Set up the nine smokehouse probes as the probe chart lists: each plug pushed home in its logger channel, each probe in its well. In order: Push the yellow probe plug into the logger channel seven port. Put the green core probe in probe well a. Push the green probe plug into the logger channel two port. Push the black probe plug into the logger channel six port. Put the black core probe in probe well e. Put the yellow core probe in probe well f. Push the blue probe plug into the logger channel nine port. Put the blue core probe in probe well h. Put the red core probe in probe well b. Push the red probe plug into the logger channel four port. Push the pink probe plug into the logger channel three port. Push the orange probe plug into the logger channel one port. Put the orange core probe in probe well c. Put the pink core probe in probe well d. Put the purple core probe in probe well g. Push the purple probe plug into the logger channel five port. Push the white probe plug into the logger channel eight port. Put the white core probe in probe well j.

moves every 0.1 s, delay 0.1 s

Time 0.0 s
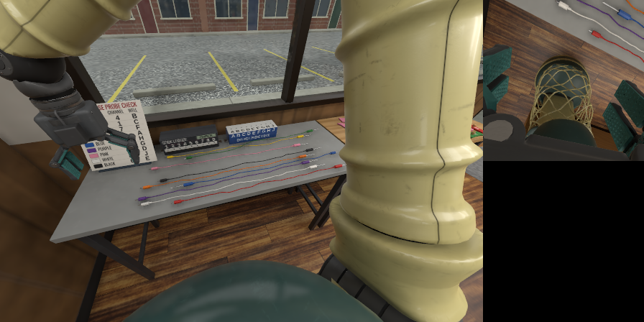C542 R419568328500600500592500540112e530463327 E476543

hold
R500499500
R500496500e500495500
R500491500e500490500
R500486499e500485500
R500482499e500482500
R500478500e500479500
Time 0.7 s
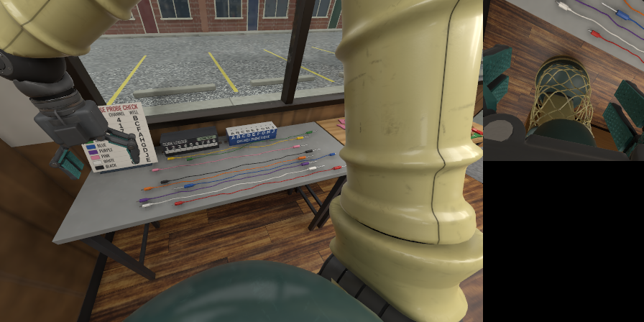C542 R419568328500600500592500540112e530462327 E476543

R500474500e501478499
R500474500e501478499
R500476500e501478499
R500478500e500479500
R500480500e499480500
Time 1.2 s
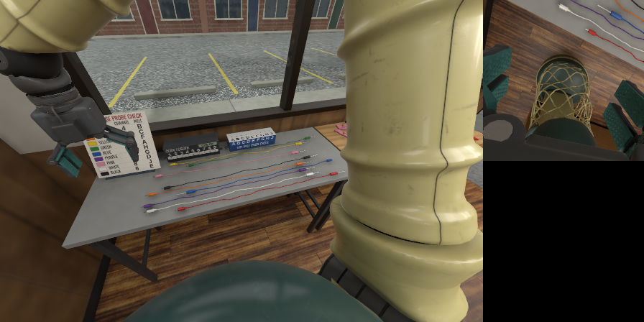C542 R419566328500600500592500540112e531461326 E476543

R500480500e499480500
R500479499e500479500
R499479499e500479500
R500481500e499480500
R500480500e500480500
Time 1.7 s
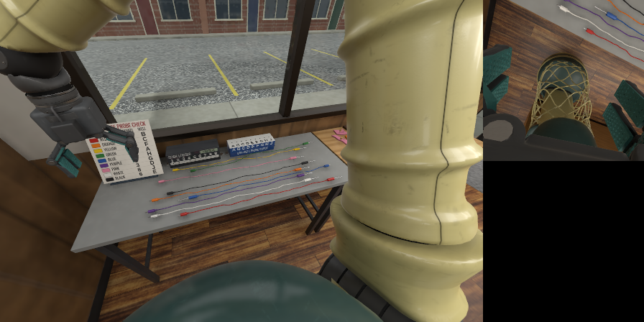C542 R419566328500600500592500540112e531461326 E476543

R500479500e500480500
R500480500e500480500
R500481500e499480501
R500480500e499479501
R500477500e500478500
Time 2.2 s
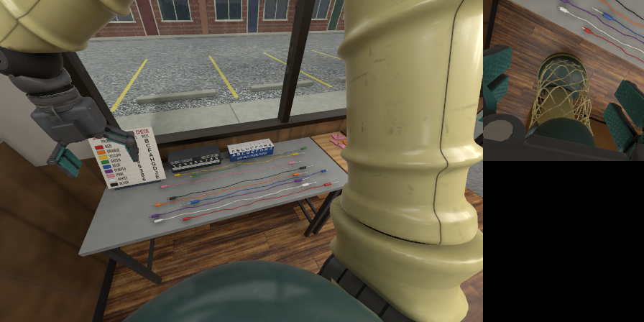C542 R419566328500600500592500540112e531461326 E476543

R500477499e500478499
R500478499e500479500
R500480500e499479500
R499480500e499479500
R499479500e500479500
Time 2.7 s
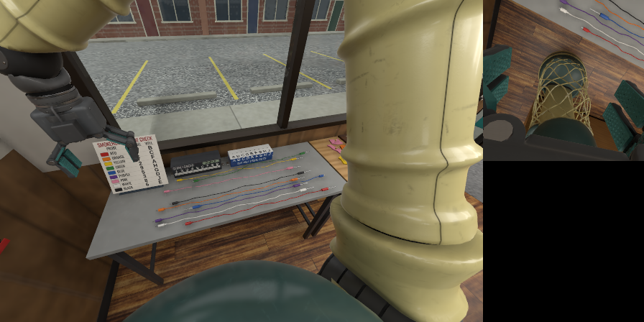C542 R419566328500600500592500540112e531461326 E476543

R500479500e500480500
R500480500e500480500
R500481499e500480500
R500483499e499480501
R500486500e498482502
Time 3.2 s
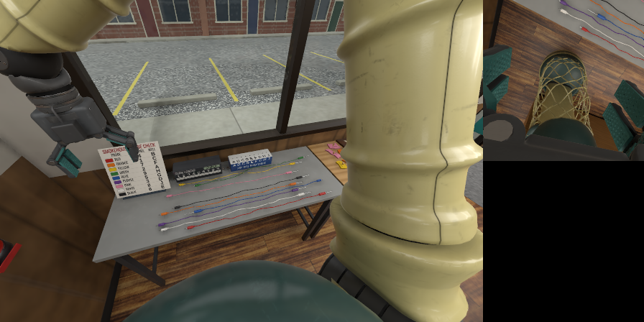C542 R419566328500600500592500540112e530461326 E476543

R500491500e498488501
hold
hold
hold
hold
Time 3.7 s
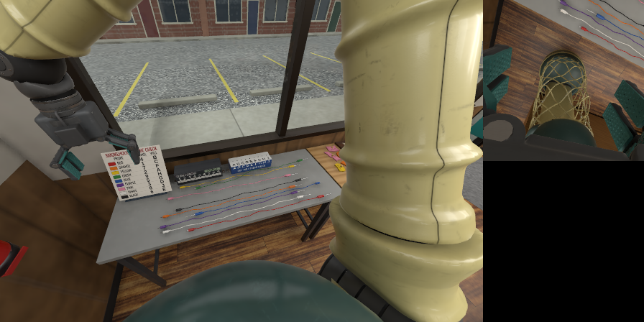C542 R419568328500600500592500540112e530463327 E476543

hold
B500500499
B503500490
B509500474
R501500502 B514499457
B518499447
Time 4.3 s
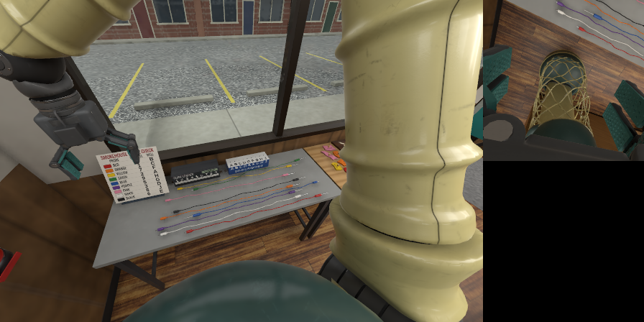C542 R419568328500600500592499540112e532463327 E476543

B518499446
B515499454
B511500469
hold
R498499498
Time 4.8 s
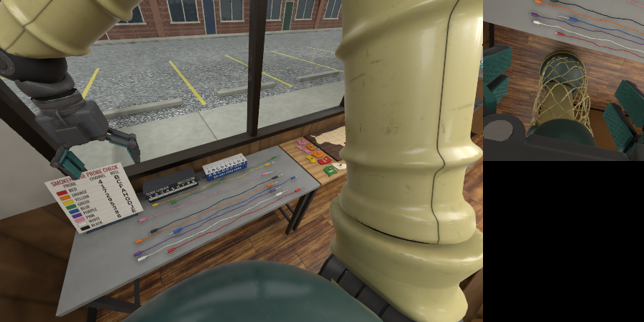C542 R420568328500600500592500540112e530463327 E476543

hold
hold
hold
hold
E512508
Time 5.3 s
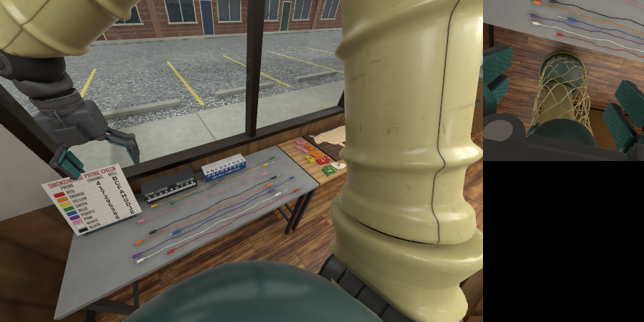C542 R419568328500600500592500540112e530463326 E476543

E536523
E561540
E572547
E560539
hold
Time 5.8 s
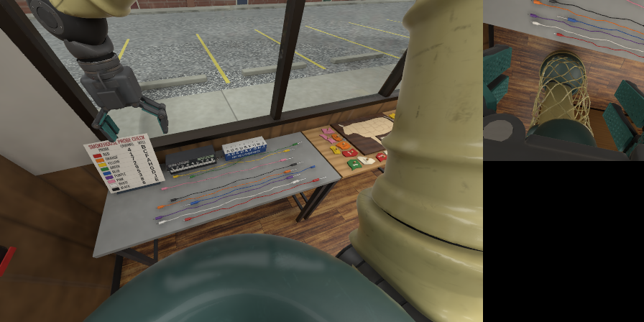C551 R444565347500600500599500517112e551460319 E489552

hold
hold
hold
hold
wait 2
R504521509500500500460
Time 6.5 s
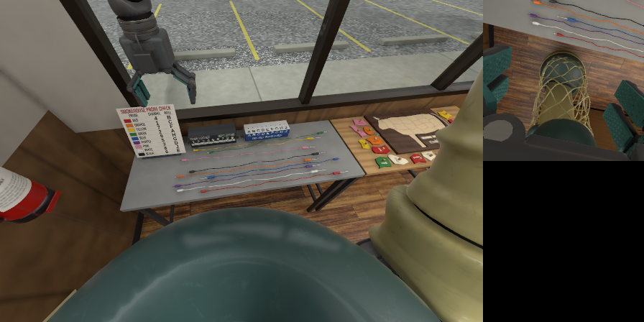C554 R454565352500600500600500508112e558460315 E494555

R509541519500499500500e496513520
R511551524e495517526
R511550525e494517525
R511549523e493517524
R511548521501499500500e492519524
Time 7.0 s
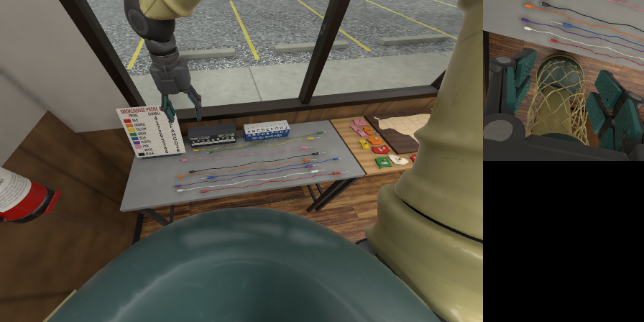C554 R459587362500600499600500509072e555468327 E494555

R511548522
R511549524500499500500
R511549524e492523525
R511549523501499500500e492525525
R511549522e491525524
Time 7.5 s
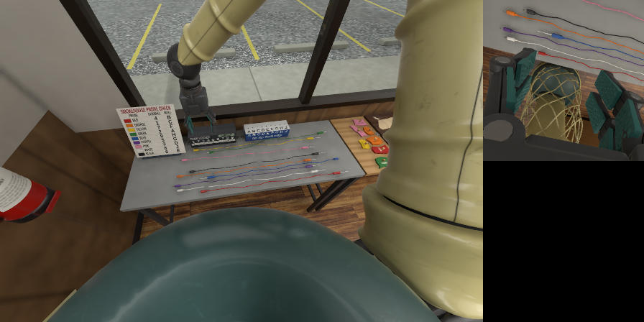C554 R465613375500600499599500511072e551481341 E494555

R511549523501499501500
R510549524
R511549523e491530523
R511549523501499500500e492532523
R511549523e492533522
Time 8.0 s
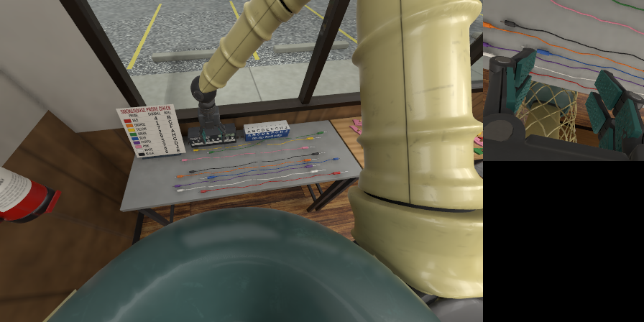C554 R471640387500600499599500512072e547497355 E494555

R511549524501499500500e492534521
R510547523e494535520
R509542520
R508534516
R504519509
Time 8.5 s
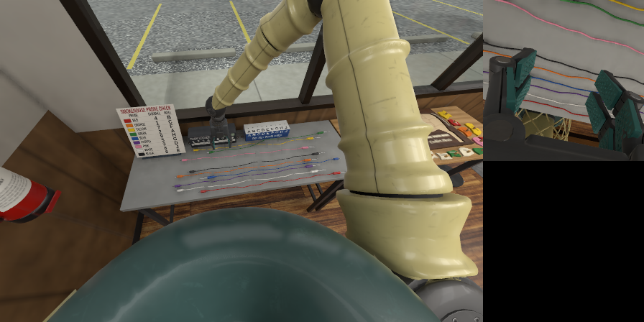C554 R477665398500600499599500513072e544515365 E494555

R501505503
hold
hold
R486502504500488500500
R473504509500476500500e497522510
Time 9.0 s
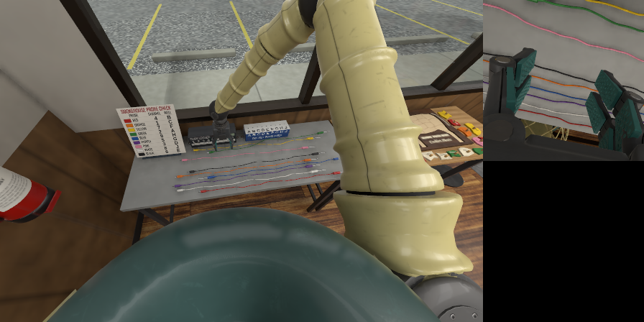C554 R477668400500600500599500515072e543517366 E494555

R467506511500472500500e495527511
R467506512500472500500e492527510
R468505510501472500500e490525508
R468504510501472501500
R468505511500472501500
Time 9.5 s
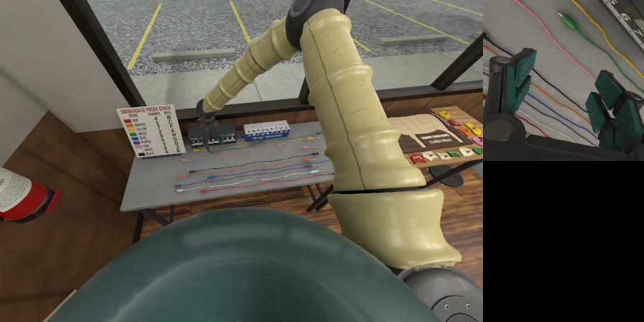C554 R460671406500600500578500563072e539532371 E494555

R468505511500472500500
R468506511501472500500e485527505
R468506511501472500500
R470506513501472501500
R471506515501473501500
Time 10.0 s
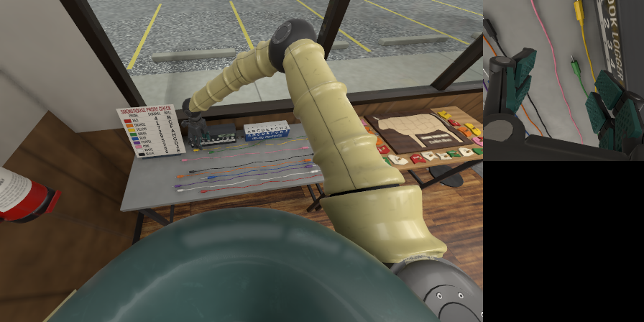C554 R443674412501600499535500594072e531547374 E494555

R476508519500479500500
R483509521500485500500e487528501
R492506515501492501500e495519502
R498502506e500506501
hold
